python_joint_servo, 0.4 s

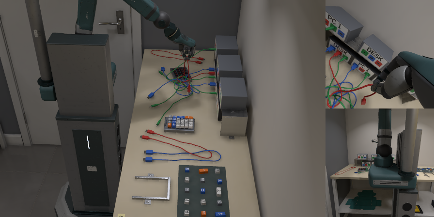R joints 84 0 131 9 8, 125 -448 227, 9 -3 -100, -1 -100 3, 0, tips 15 39 124, 17 52 125, 6 45 63. Torso joints 665. Base. Camera -1554 -421 1184, 80 4 -60, 5 -100 0
arm.servo_j([1.470, 0.007, 2.291, 0.162, 0.138])
arm.gripper.move(0.000)
arm.move_thumb(0.015, 0.039, 0.124)
arm.move_index(0.017, 0.052, 0.125)
arm.move_middle(0.006, 0.045, 0.063)
torso.move(0.665)
base.move(0.000, 0.000, 0.000)

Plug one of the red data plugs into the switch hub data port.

arm.servo_j([1.498, 0.023, 2.289, 0.149, 0.131])
arm.move_thumb(0.020, 0.070, 0.109)
arm.move_index(0.023, 0.022, 0.108)
